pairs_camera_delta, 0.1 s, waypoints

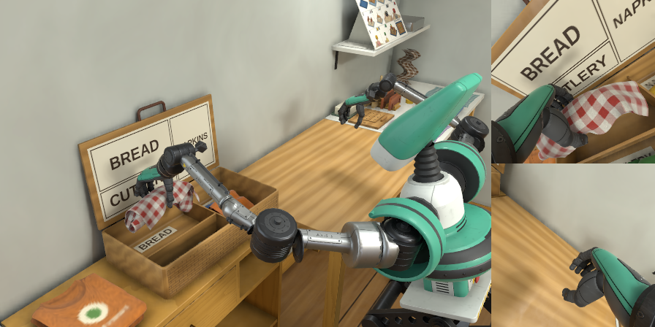R 407 -158 1829, -7 86 51, -81 -35 47, 41, tips 15 19 124, 21 75 125, 4 75 125, -12 75 122, -28 77 109. L -253 98 1358, -6 85 52, 78 37 -51, 62, tips 15 -2 124, 21 -80 125, 4 -78 126, -13 -75 122, -28 -90 109. Base. Camera 1712, 0 -89 -46

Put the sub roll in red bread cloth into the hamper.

R: position x=+0 y=+0 z=+0 grip=+1 thumb thumb_x=+0 thumb_y=+0 thumb_z=+0 middle middle_x=+0 middle_y=+0 middle_z=+0 ring ring_x=+0 ring_y=+0 ring_z=+0 little little_x=+0 little_y=+0 little_z=+0 | L: position x=-6 y=+18 z=+16 rotation rx=-0.1 ry=+0.0 rz=-0.1 grip=-14 thumb thumb_x=+0 thumb_y=-9 thumb_z=+0 index index_x=+0 index_y=+4 index_z=+0 middle middle_x=+0 middle_y=+2 middle_z=+0 ring ring_x=+0 ring_y=+2 ring_z=+0 little little_x=+0 little_y=+0 little_z=+0 | base forward=+0 left=+0 turn_left=+0.0
